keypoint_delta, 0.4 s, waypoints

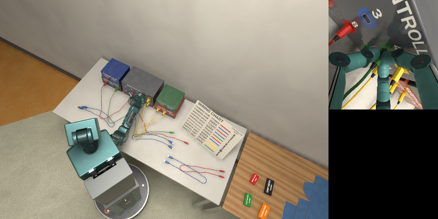R -70 1527 905, 38 66 65, 91 -38 -15, 6, tips 0 -14 152, 4 3 148, -13 7 152. Base. Camera 2449, 7 88 47, 100 -8 0

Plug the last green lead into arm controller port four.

R501500501495503501506498499t500497500i503502500m498502499 B500500500
